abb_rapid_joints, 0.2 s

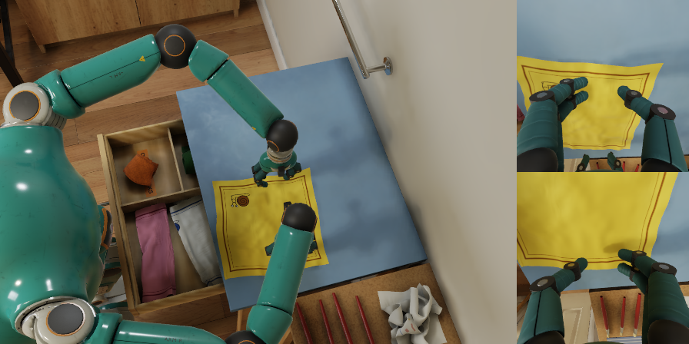R joints 103 49 -73 85 86 -85 60, 570 -118 812, 2 0 -100, 100 -3 2, 44, tips 0 -31 146, 12 30 147, -12 30 147. L joints 125 41 -109 76 -68 65 48, 589 78 813, 1 0 -100, 100 -9 1, 42, tips 0 30 146, 12 -29 147, -12 -29 147. Torso joints 390. Base. Camera 324 -467 2180, 15 38 -91, 96 -26 5
T_ROB_R: MoveAbsJ [102.6,49.5,-73.3,85.3,86.3,-85.1,60.4], vmax, fine, tool0;
T_ROB_R: g_MoveTo 43.5;
T_ROB_R: Set_thumb [0.0,-31.0,146.0];
T_ROB_R: Set_index [11.5,29.6,146.8];
T_ROB_R: Set_middle [-11.5,29.6,147.0];
T_ROB_L: MoveAbsJ [125.4,41.0,-109.2,75.6,-67.8,65.0,48.2], vmax, fine, tool0;
T_ROB_L: g_MoveTo 42.2;
T_ROB_L: Set_thumb [0.0,30.2,145.8];
T_ROB_L: Set_index [11.5,-29.2,146.8];
T_ROB_L: Set_middle [-11.5,-29.0,146.9];
Set_torso [389.9];
Set_base [0.0,0.0,0.0];

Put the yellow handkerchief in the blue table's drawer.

T_ROB_R: MoveAbsJ [102.0,47.2,-73.7,80.5,85.8,-84.5,58.2], vmax, fine, tool0;
T_ROB_R: g_MoveTo 44.0;
T_ROB_R: Set_thumb [0.0,-31.0,146.1];
T_ROB_R: Set_index [11.5,29.7,146.8];
T_ROB_R: Set_middle [-11.5,29.7,146.9];
T_ROB_L: MoveAbsJ [123.1,37.7,-108.5,68.7,-66.5,66.7,45.6], vmax, fine, tool0;
T_ROB_L: g_MoveTo 42.3;
T_ROB_L: Set_index [11.5,-29.3,146.7];
T_ROB_L: Set_middle [-11.5,-29.2,146.9];
